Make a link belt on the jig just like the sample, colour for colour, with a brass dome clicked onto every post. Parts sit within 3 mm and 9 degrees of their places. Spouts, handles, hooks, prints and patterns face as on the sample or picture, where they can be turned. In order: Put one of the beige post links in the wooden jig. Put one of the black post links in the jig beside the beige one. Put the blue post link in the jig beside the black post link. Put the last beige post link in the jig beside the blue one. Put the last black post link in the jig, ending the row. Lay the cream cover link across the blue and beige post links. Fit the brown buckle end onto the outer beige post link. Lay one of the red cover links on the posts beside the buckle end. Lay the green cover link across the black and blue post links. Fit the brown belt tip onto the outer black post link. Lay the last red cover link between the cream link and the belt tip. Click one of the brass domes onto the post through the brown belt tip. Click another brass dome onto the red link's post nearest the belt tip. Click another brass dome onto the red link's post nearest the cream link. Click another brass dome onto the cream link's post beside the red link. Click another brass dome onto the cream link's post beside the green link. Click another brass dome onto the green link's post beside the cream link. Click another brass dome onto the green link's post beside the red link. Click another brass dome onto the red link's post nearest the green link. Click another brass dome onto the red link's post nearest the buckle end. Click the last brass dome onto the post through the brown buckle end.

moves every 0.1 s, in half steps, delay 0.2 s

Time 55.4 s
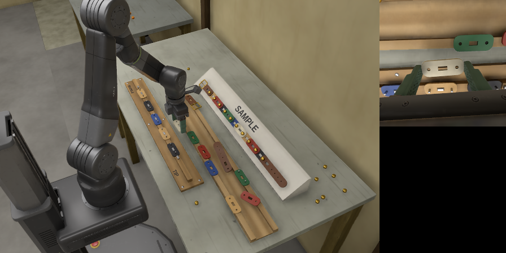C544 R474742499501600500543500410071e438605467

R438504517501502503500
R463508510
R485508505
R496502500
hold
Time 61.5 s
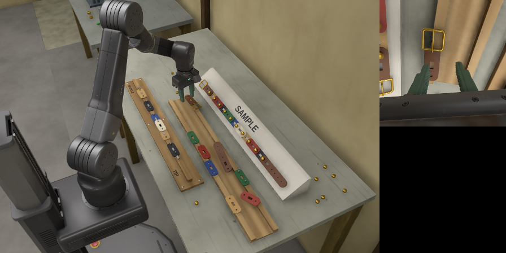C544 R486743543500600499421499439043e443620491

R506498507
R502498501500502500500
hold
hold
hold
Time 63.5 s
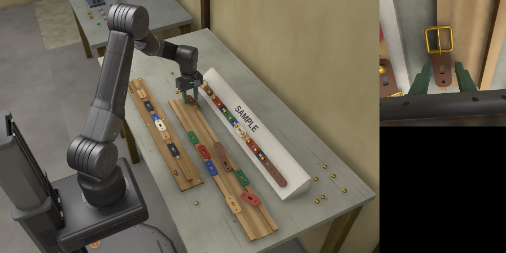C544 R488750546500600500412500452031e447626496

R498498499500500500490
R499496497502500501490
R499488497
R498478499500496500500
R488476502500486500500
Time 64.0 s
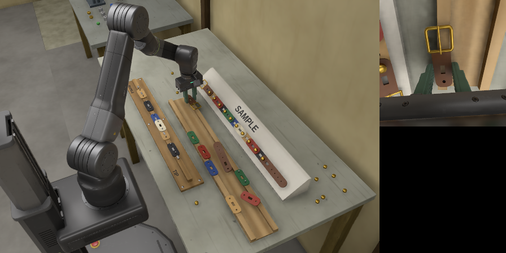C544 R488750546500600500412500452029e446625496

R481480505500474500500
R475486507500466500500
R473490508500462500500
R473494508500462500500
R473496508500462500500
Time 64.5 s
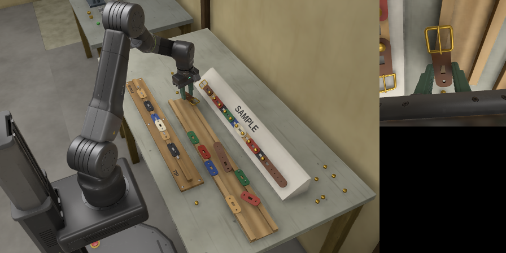C544 R484745548500600500424500435029e444623494

R473496508500462500500
R473494508500462500500
R473494508500462500500
R473496508500462500500
R473496508500462500500
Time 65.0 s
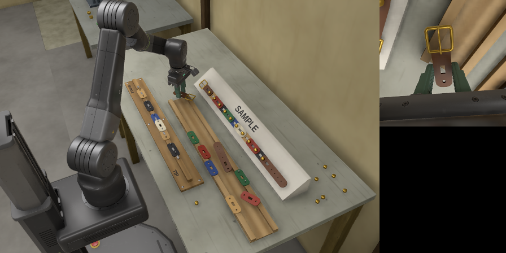C544 R477745551500600500451500413029e440622495

R473494508500462500500
R473494508500462500500
R473496508500462500500
R473496508500462500500
R473496508502462501500
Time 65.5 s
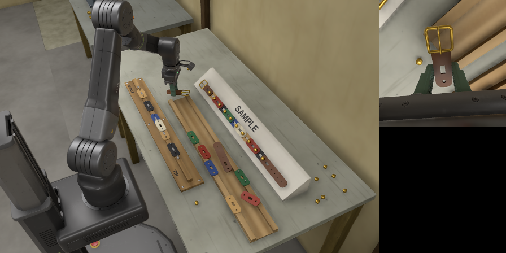C544 R470744554500600500485500401029e435621496

R473494508502462501500
R473494508500462500500
R473496508500462500500
R473496508500462500500
R473496508500462500500
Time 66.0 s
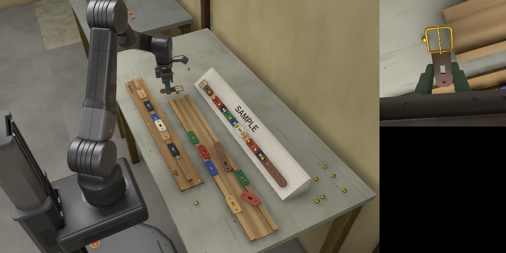C544 R463743557500600500521500402029e431621496

R475496509500462500500
R475496509500462500500
R473496508500462500500
R473494508500462500500
R473494508500462500500
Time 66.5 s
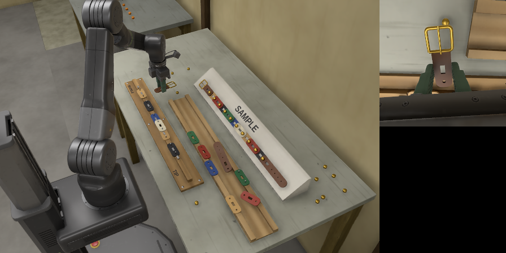C544 R456742559500600500554500416029e428621497

R473496508502460501500
R473496508502460501500
R473496508500462500500
R473494508501462498500
R475496509500462500500
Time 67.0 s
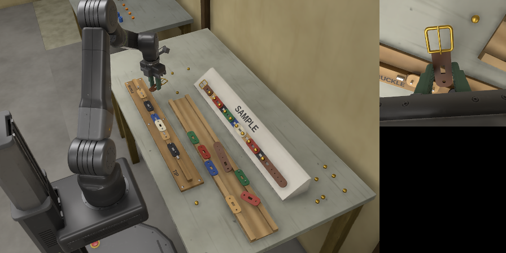C544 R448742562500600500581500441029e424621497

R475496509500462500500
R473496508500462500500
R473496508500462500500
R473496508500462500500
R473498508500462500500
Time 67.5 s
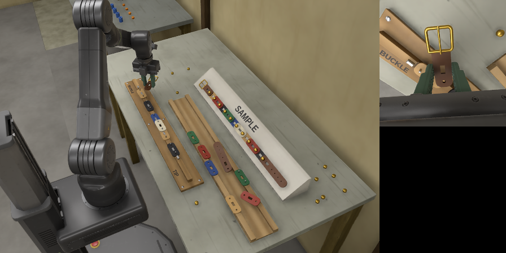C544 R441741565500600500596500473029e420621498

R475498509500462500500
R475498509502462501500
R473498508502462501500
R473498508500462500500
R475500509500462500500
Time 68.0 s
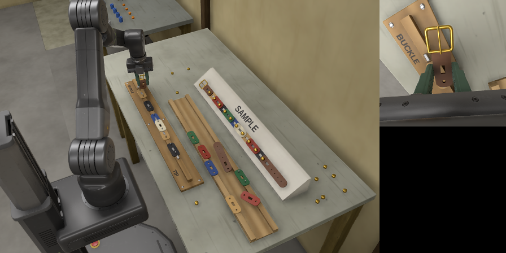C544 R434741568500600500600500509029e416622499

R475502509500464500500
R481508505500472500500
R486512503500480500500
hold
R498502499
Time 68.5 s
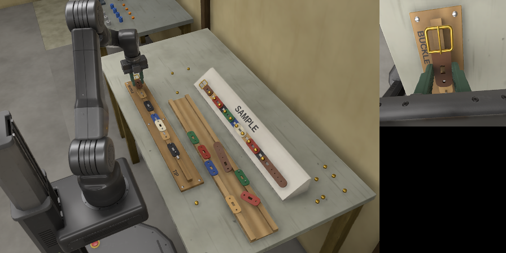C544 R428742570500600500592500539029e413623501

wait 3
R501500498
R501504498
R501508498
R501512498
R501518498
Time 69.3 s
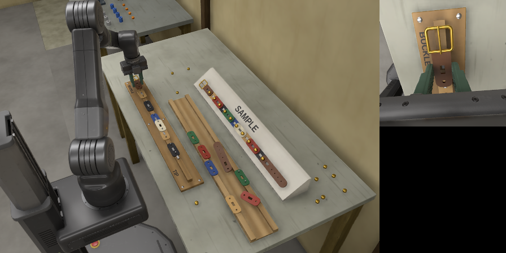C544 R427744570500600500591500541029e413624502

R501522498
hold
hold
R499500497
hold
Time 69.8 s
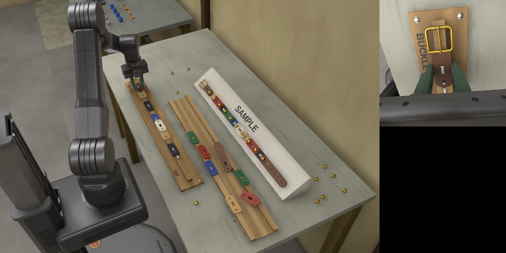C544 R428748570500600500591500541029e413626504

R499500497499500502510
hold
hold
hold
hold
hold
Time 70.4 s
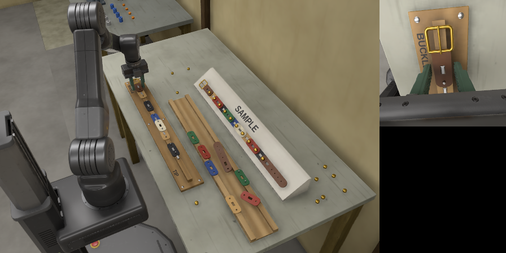C544 R428748570499600499591501541039e413626504

R501496498
R501486498
R502474496
R511466485
R523468466500500500504
R542478442
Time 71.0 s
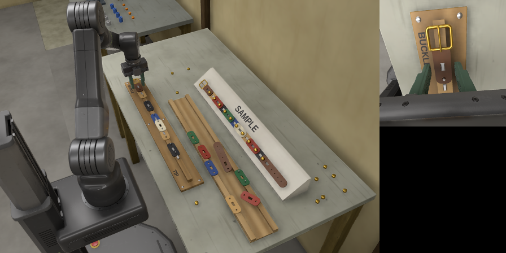C544 R428745570499600499591501541039e413625503

R557490422
R563496412
R565498408501502498500
R565498408
R565498408
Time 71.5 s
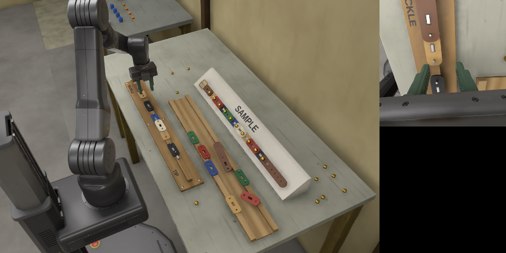C544 R441741552499600500591501541043e419616493

R564500410
R562500409
R562500409
R565500408
R565502408
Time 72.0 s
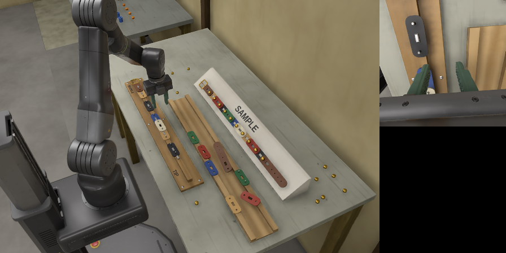C544 R458741528499600500591501540043e428609481

R565502408
R564504410
R564502410
R564502410
R565502408499502497500
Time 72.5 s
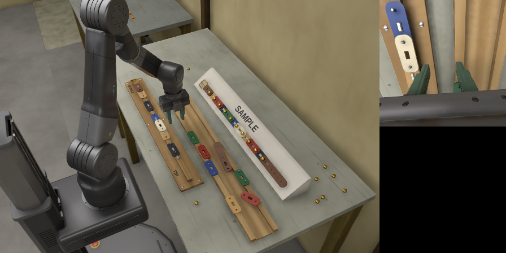C544 R476742504499600500591501540043e437606470

R565504408
R564504410
R562502415
R556502424
R541502444
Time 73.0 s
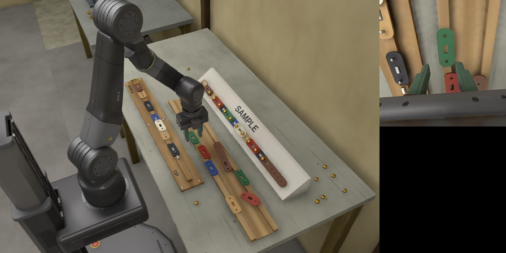C544 R493743480500600501592500540043e448605461

R526500463
R511500483
R502500494
hold
hold
